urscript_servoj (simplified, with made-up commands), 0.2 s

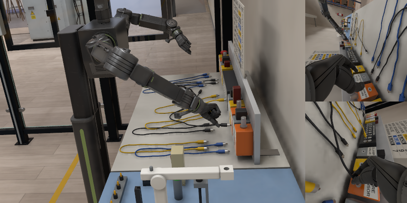R joints 105 66 -142 105 -10 -7 49, 535 -308 64, 57 -21 -79, 37 93 2, 0, tips 8 33 106, 15 43 106, 5 38 53, -8 36 47, -18 35 43. L joints 69 102 -85 102 147 -48 -133, 423 444 173, 64 -2 -76, 0 100 -3, 19, tips 13 -18 104, 13 -61 105, 5 -37 62, -8 -34 56, -18 -33 50. Torso joints 782. Base. Camera 476 -1630 721, -13 92 -38, 99 10 -10
right: servoj([1.8240, 1.1491, -2.4833, 1.8400, -0.1694, -0.1169, 0.8581])
right: rq_move(255)
right: set_thumb([0.008, 0.033, 0.106])
right: set_index([0.015, 0.043, 0.106])
right: set_middle([0.005, 0.038, 0.053])
right: set_ring([-0.008, 0.036, 0.047])
right: set_little([-0.018, 0.035, 0.043])
left: servoj([1.1973, 1.7768, -1.4873, 1.7787, 2.5626, -0.8443, -2.3221])
left: rq_move(196)
left: set_thumb([0.013, -0.018, 0.104])
left: set_index([0.013, -0.061, 0.105])
left: set_middle([0.005, -0.037, 0.062])
left: set_ring([-0.008, -0.034, 0.056])
left: set_little([-0.018, -0.033, 0.050])
set_torso([0.782])
set_base([0.000, 0.000, 0.0000])

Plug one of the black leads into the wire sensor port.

right: servoj([1.8216, 1.1515, -2.4815, 1.8404, -0.1717, -0.1173, 0.8568])
right: set_thumb([0.014, 0.054, 0.099])
right: set_index([0.017, 0.027, 0.099])
right: set_middle([0.005, 0.038, 0.054])
left: servoj([1.1972, 1.7758, -1.4871, 1.7779, 2.5622, -0.8444, -2.3217])
left: set_thumb([0.012, -0.018, 0.104])
left: set_middle([0.005, -0.037, 0.063])
left: set_little([-0.018, -0.033, 0.051])
